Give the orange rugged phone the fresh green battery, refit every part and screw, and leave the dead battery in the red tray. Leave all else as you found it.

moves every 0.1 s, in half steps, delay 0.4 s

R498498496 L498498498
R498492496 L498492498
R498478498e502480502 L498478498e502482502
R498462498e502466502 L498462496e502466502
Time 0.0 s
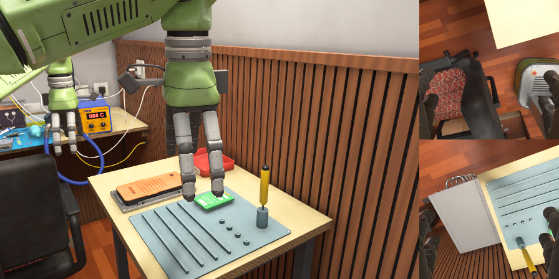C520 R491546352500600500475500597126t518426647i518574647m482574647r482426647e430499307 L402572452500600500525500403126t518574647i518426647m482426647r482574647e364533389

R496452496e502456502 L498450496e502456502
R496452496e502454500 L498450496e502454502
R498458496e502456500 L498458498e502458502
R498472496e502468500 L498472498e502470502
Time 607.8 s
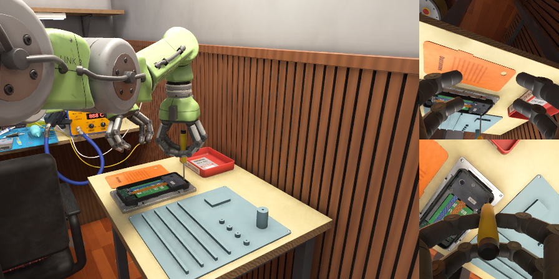C520 R482573426500600500597500475011t519486630i518513631m482506630r482494630e460514351 L443581466534590474561500579060t518538638i518462639m482461639r482538639e395534410

hold
hold
R500498496e502508502 Le502510504
R500492496
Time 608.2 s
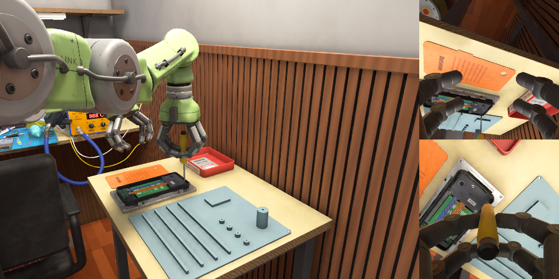C520 R482573426500600500597500475011t519486630i518513631m482506630r482494630e460514351 L443581466534590474561500579060t518538638i518462639m482461639r482538639e395534410

R500490496
R500490496
hold
R498496496
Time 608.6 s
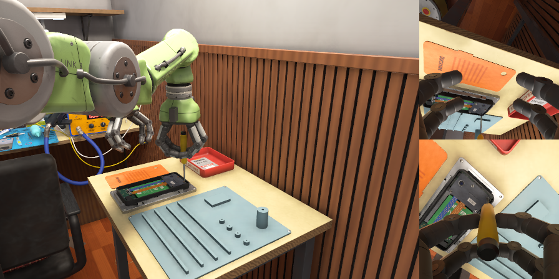C520 R482573426500600500597500475011t519486630i518513631m482506630r482494630e460515351 L443581466534590474561500579060t518538638i518462639m482461639r482538639e396534411

hold
R500498498
hold
hold
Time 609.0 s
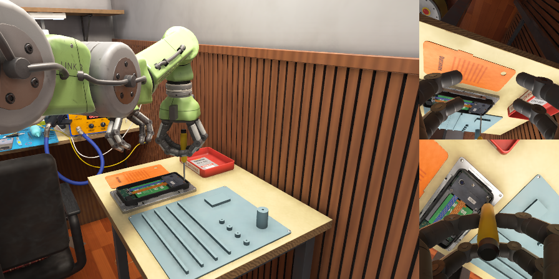C520 R482572425500600500597500475011t519486630i518513631m482506630r482494630e460515351 L443581466534590474561500579060t518538638i518462639m482461639r482538639e396535411

hold
R500502498
R500504498
R500504498
R500504498502500500500
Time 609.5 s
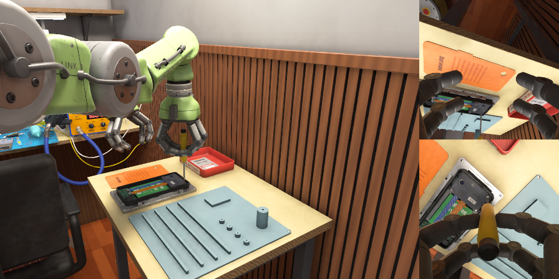C520 R482572426500600500597500475011t519486630i518513631m482506630r482494630e460515351 L443581466534590474561500579060t518538638i518462639m482461639r482538639e396535411

R500504498
R500504496
hold
hold
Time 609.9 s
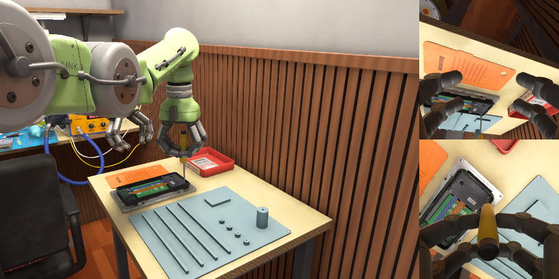C520 R482573426500600500597500475011t519486630i518513631m482506630r482494630e460515351 L443581466534590474561500579060t518538638i518462639m482461639r482538639e396535411

R498498496
R498492496
R500490496
R500490496
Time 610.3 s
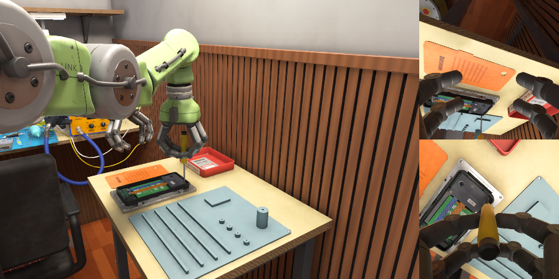C520 R482573426500600501597500475011t519486630i518513631m482506630r482494630e460516351 L443581466534590474561500579060t518538638i518462639m482461639r482538639e396535411

hold
hold
hold
hold
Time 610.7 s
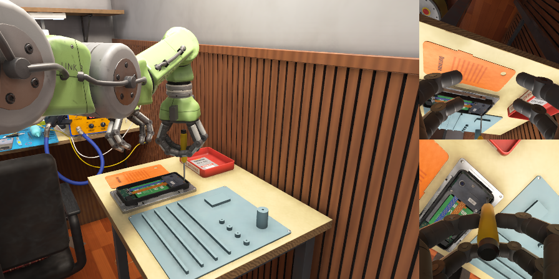C520 R482572426500600500597500475011t519486630i518513631m482506630r482494630e460515351 L444581466534590474561500579060t518538638i518462639m482461639r482538639e396535411

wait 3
R498502496
R498504496
R500506496
R500504498
R500504498
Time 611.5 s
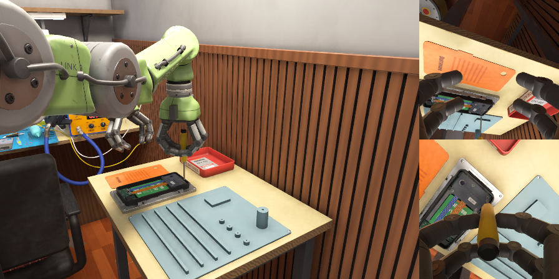C520 R482572426500600500597500475011t519486630i518513631m482506630r482494630e460515351 L443581466534590474561500579060t518538638i518462639m482461639r482538639e396535411

R500504498
hold
hold
R494500498500526502500
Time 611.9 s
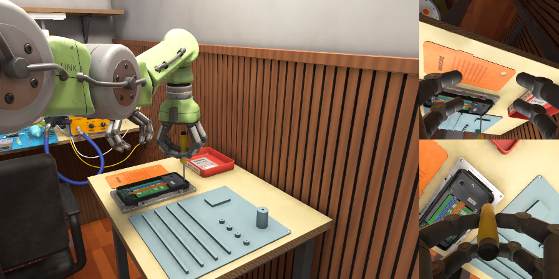C520 R481574426500600500597500475011t519486630i518513631m482506630r482494630e460516351 L443581466534590474561500579060t518538638i518462639m482461639r482538639e396535411

R488500500500556502500
R484500504500584500500
R482500506500606500500
R484500510500616500500
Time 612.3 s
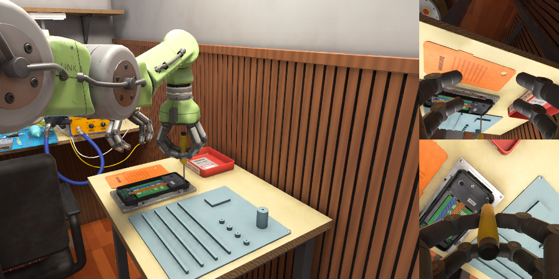C520 R481574426500600500596500473011t519486630i518513631m482506630r482494630e460516351 L443581466534590474561500579060t518538638i518462639m482461639r482538639e396535411

R488502514500618500500
R492500516500618500500
R496500516500618500500
R502500516500618500500
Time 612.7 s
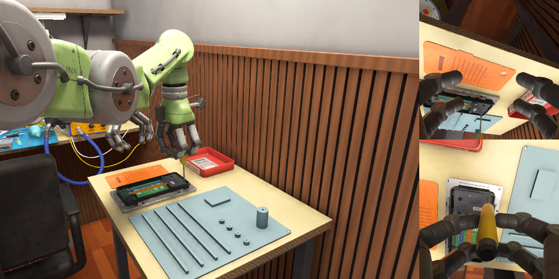C520 R478574427500600501559500420011t519486630i518513631m482506630r482494630e459518352 L443581466534590474561500579060t518538638i518462639m482461639r482538639e396535411

R506500516500618502500
R508500514502616500500
R512500512502618500500
R514500508500618500500
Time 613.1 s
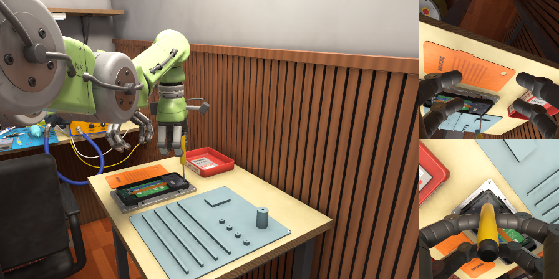C520 R477574431501600500477500403011t519486630i518513631m482506630r482494630e459518355 L443581466534590474561500579060t518538638i518462639m482461639r482538639e396535411

R518500504500618500500
R520500501502618500500
R520500499502618500500
R518500494500618500500
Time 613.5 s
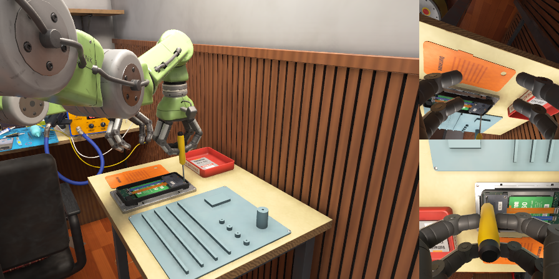C520 R479574435500600499407500464011t519486630i518513631m482506630r482494630e461517360 L443581466534590474561500579060t518538638i518462639m482461639r482538639e396535411

R516500488500618500500
R516500484502618500500
R514500482502618500500
R509500480500618500500
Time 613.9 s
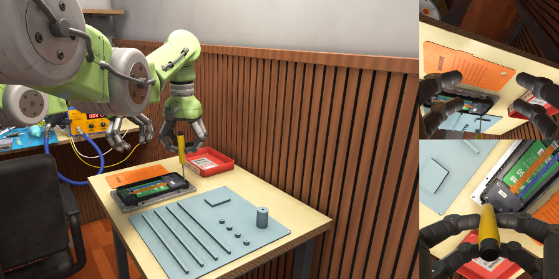C520 R483574435500600500407500538011t519486630i518513631m482506630r482494630e462517361 L443581466534590474561500579060t518538638i518462639m482461639r482538639e396535411

R505500478500614500500
R503500480500596500500
R500500484500570500500
R500498490500530500500
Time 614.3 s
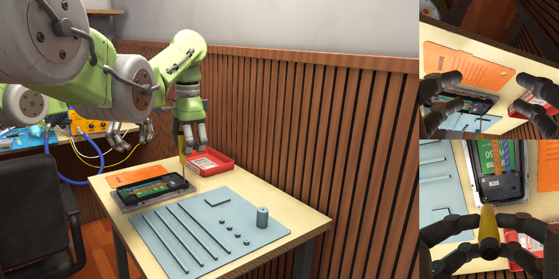C520 R486574433500600500469500595011t519486630i518513631m482506630r482494630e464519359 L443581466534590474561500579060t518538638i518462639m482461639r482538639e396535411

R500494496500496500500
R500492500
R500492500500490500500
R500494502500472500500
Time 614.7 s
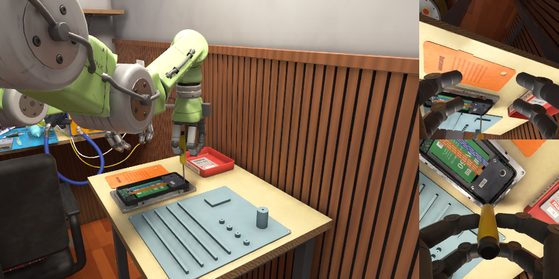C520 R486574430500600500530500595011t519486630i518513631m482506630r482494630e464522357 L443581466534590474561500579060t518538638i518462639m482461639r482538639e396535411

R498494506502446500500
R496496512502418500500
R492498514500398500500
R488496514500388500500
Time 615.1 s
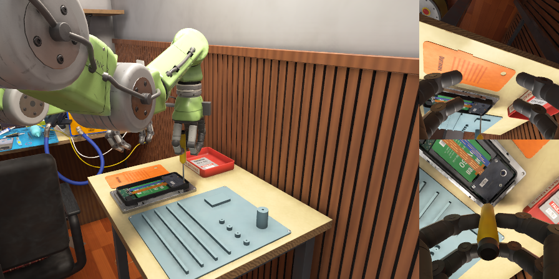C520 R487573430499600499522501598011t519486630i518513631m482506630r482494630e464522357 L443581466534590474561500579060t518538638i518462639m482461639r482538639e396535411

R486496510502384500500
R484496508502384500500
R480498503500384500500
R480498499500386500500
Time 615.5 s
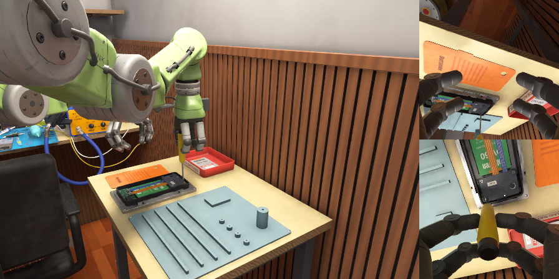C520 R485573433500600499459501591011t519486630i518513631m482506630r482494630e464519359 L443581466534590474561500579060t518538638i518462639m482461639r482538639e396535411

R480498495500384500500
R482498490500384500500
R482498488500386500500
R484498484500384500500
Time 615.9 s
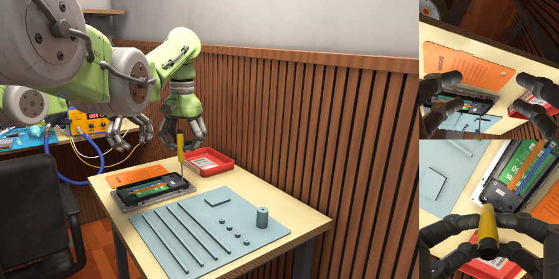C520 R482573435500600500405500530011t519486630i518513631m482506630r482494630e462517361 L443581466534590474561500579060t518538638i518462639m482461639r482538639e396535411

R488498482500384500500
R493498478500384500500
R495498478500386500500
R499498478500384500500
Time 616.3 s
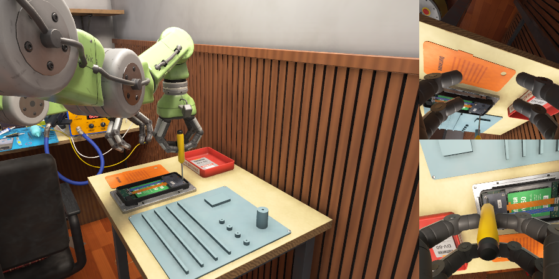C520 R478573434500600500414500448011t519486630i518513631m482506630r482494630e460517359 L443581466534590474561500579060t518538638i518462639m482461639r482538639e396535411

R503498478500384500500
R509498478500384502500
R513496480500386502500
R514498484500386500500
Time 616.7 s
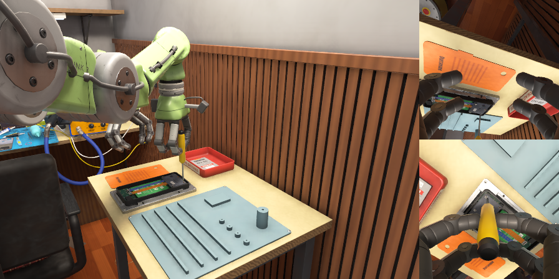C520 R477572430501600500482500402011t519486630i518513631m482506630r482494630e459518355 L443581466534590474561500579060t518538638i518462639m482461639r482538639e396535411

R514498488500388498500
R514498490500404500500
R512498494500430500500
R506498496500460500500
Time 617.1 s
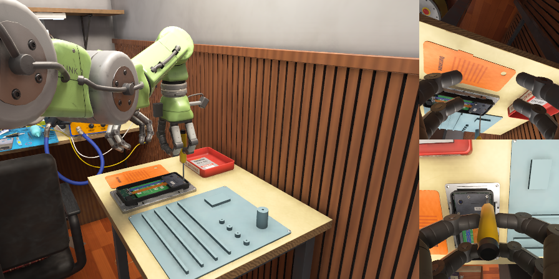C520 R479572426499600500562501422011t519486630i518513631m482506630r482494630e459518352 L443581466534590474561500579060t518538638i518462639m482461639r482538639e396535411

hold
R500498496
hold
hold
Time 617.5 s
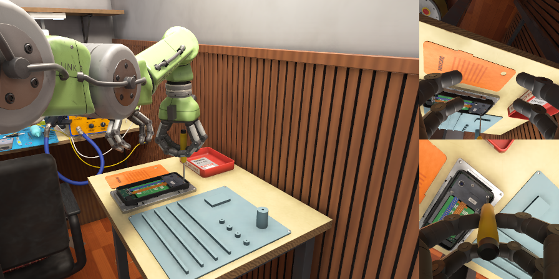C520 R481572425500600500596500472011t519486630i518513631m482506630r482494630e460515351 L443581466534590474561500579060t518538638i518462639m482461639r482538639e396535411

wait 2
R500502498
R500504500
R500504498
R500504498
R500504498
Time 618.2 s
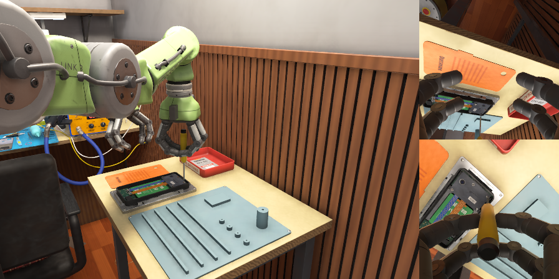C520 R482572425500600500597500475011t519486630i518513631m482506630r482494630e460515351 L443581466534590474561500579060t518538638i518462639m482461639r482538639e396535411

R500502498
hold
hold
R494500498500526500500
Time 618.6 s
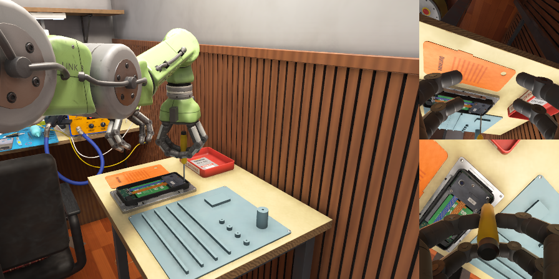C520 R482574426500600500597500475011t519486630i518513631m482506630r482494630e460515351 L443581466534590474561500579060t518538638i518462639m482461639r482538639e396535411

R488500500500556500500
R484500502500584500500t500509495i500487493
R482500506500606500500
R484500510500616500500
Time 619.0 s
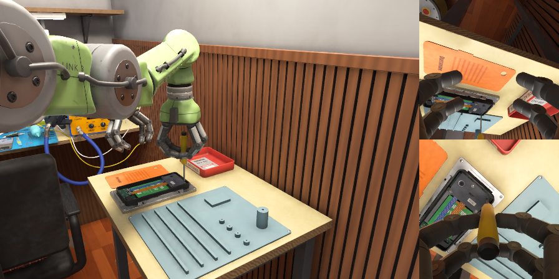C520 R482574426500600500596500473011t519486630i518513631m482506630r482494630e460516351 L443581466534590474561500579060t518538638i518462639m482461639r482538639e396535411

R488500514500618500500
R492500516500618500500
R496500516500618500500
R502500516502618500500
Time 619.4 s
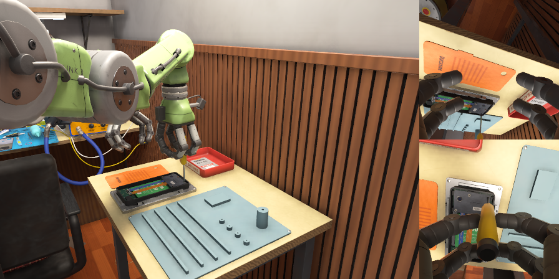C520 R478574427500600500559500420011t519486630i518513631m482506630r482494630e459518352 L443581466534590474561500579060t518538638i518462639m482461639r482538639e396535411

R506500516502618500500
R508500514500616500500
R512500512500618500500
R516500508500618500500
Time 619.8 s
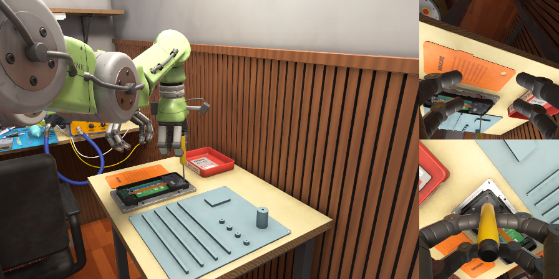C520 R477574431500600500477500403011t519486630i518513631m482506630r482494630e459518356 L443581466534590474561500579060t518538638i518462639m482461639r482538639e396535411

R518500504502618500500
R518500500502618500500
R518500496502616500500
R518500494500618500500
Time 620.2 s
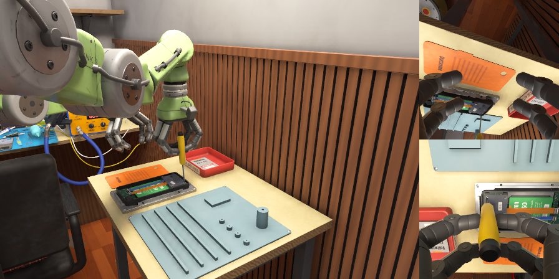C520 R479574435501600499411500454011t519486630i518513631m482506630r482494630e460517359 L443581466534590474561500579060t518538638i518462639m482461639r482538639e396535411

R518500490500618500500
R516500486500618500500
R513500480502618500500
R509500478502618500500
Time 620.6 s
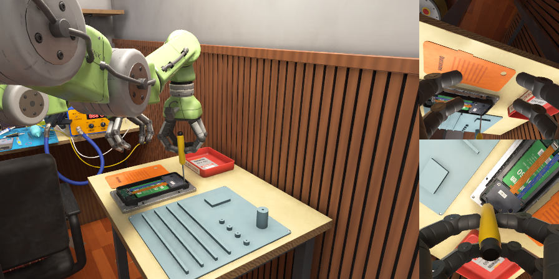C520 R483574435500600500407500537011t519486630i518513631m482506630r482494630e462517361 L443581466534590474561500579060t518538638i518462639m482461639r482538639e396535411

R507500478500614500500
R503500480500596500500
R500500484500570500500
R500496492500530500500
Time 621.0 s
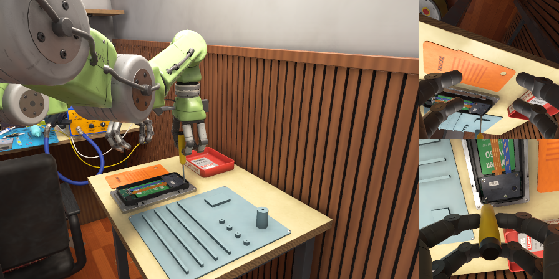C520 R486574433500600500469500595011t519486630i518513631m482506630r482494630e464519359 L443581466534590474561500579060t518538638i518462639m482461639r482538639e396535411

R500494498500498500500
R500492500500488500500
R498492500500490500500
R498494502500472500500
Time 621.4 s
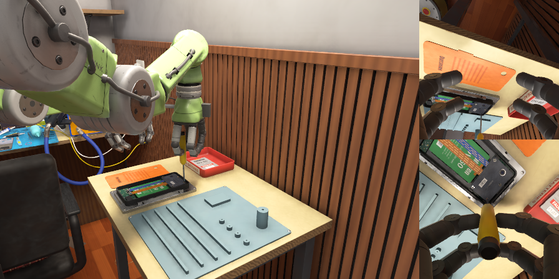C520 R487574430500600500530500595011t519486630i518513631m482506630r482494630e464523357 L443581466534590474561500579060t518538638i518462639m482461639r482538639e396535411

R498496506500446500500
R496496510502418500500
R494496514502396500500
R490496514500386500500
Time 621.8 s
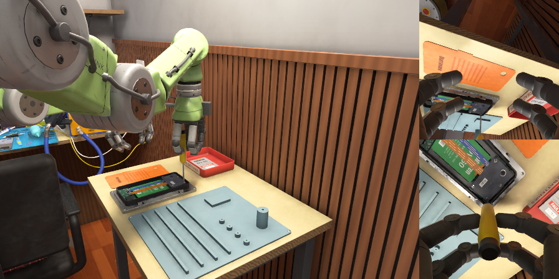C520 R487573430500600500522501598011t519486630i518513631m482506630r482494630e464522357 L443581466534590474561500579060t518538638i518462639m482461639r482538639e396535411

R486498510500386500500
R482498508500386500500
R480496503500384500500
R482496500502384500500
